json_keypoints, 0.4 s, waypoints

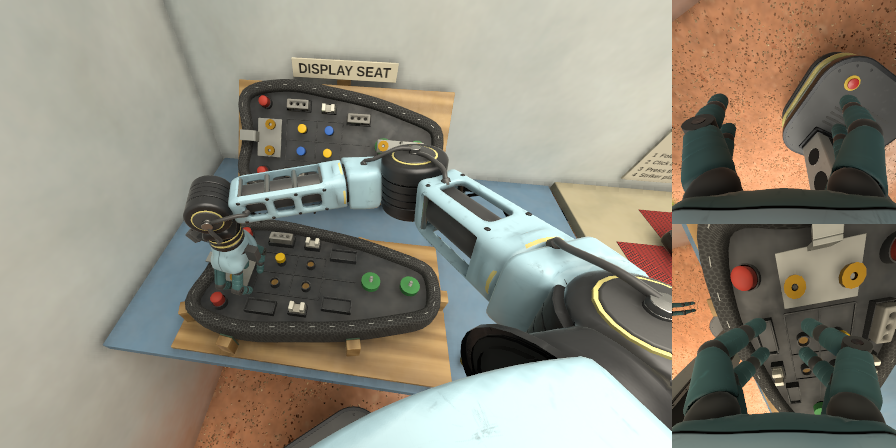R 465 -6 934, 1 0 -100, 69 -72 0, 35, tips 19 -26 131, 19 25 131, -19 25 131, -19 -25 131. L 64 319 485, 0 0 -100, 48 -88 0, 112, tips 19 66 131, 19 -66 131, -19 -66 131, -19 66 131. Base. Head -29 50. Camera 120 -35 1452, 56 -31 -77, -48 -88 0
{"right": {"points": [463.9, -6.8, 1053.5, 445.9, 13.6, 933.5, 484.0, -26.1, 933.6], "thumb": [19.0, -25.8, 130.8], "index": [18.6, 25.4, 130.7], "middle": [-18.6, 25.3, 131.0], "ring": [-18.6, -25.3, 131.3]}, "left": {"points": [63.8, 319.1, 604.6, 95.1, 261.0, 484.6, 32.2, 376.7, 484.5], "thumb": [18.6, 66.1, 131.0], "index": [18.6, -66.1, 131.1], "middle": [-18.6, -66.1, 131.1], "ring": [-18.6, 66.1, 131.0]}, "base": [0.0, 0.0, 0.000], "head": [-0.501, 0.872]}

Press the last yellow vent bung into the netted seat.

{"right": {"points": [464.1, -174.1, 1052.5, 458.7, -147.1, 932.4, 470.2, -201.4, 932.5], "thumb": [19.0, -26.1, 130.9], "index": [18.6, 25.4, 131.0], "middle": [-18.6, 25.5, 131.2], "ring": [-18.6, -25.6, 131.4]}, "left": {"points": [63.8, 318.8, 604.7, 95.1, 260.7, 484.8, 32.2, 376.4, 484.7]}, "base": [0.0, 0.1, 0.000]}
